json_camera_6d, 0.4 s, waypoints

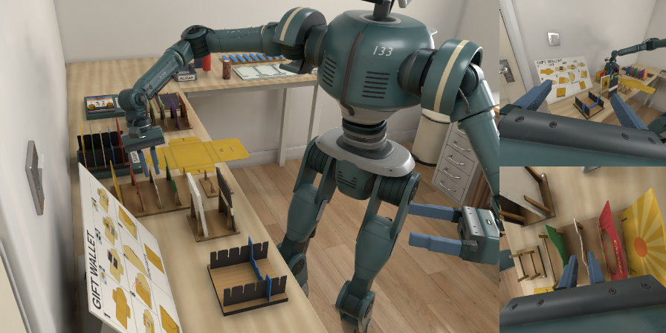R -281 14 1252, 18 94 29, -94 26 -24, 19. L 283 96 741, -95 -15 28, 32 -31 89, 110. Base. Camera 773, 5 -85 -53
{"right": {"position": [-0.281, 0.014, 1.252], "rotation": [0.298, 0.225, -0.927, -0.936, 0.257, -0.239], "gripper": 0.019}, "left": {"position": [0.283, 0.096, 0.741], "rotation": [0.041, -0.938, -0.343, 0.317, -0.314, 0.895], "gripper": 0.110}, "base": [0.000, 0.000, 0.000]}

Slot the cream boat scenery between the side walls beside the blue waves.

{"right": {"position": [-0.279, 0.028, 1.262], "rotation": [0.298, 0.226, -0.927, -0.936, 0.257, -0.239], "gripper": 0.019}, "left": {"position": [0.283, 0.097, 0.741], "rotation": [0.041, -0.938, -0.343, 0.317, -0.314, 0.895], "gripper": 0.110}, "base": [0.000, 0.000, 0.000]}
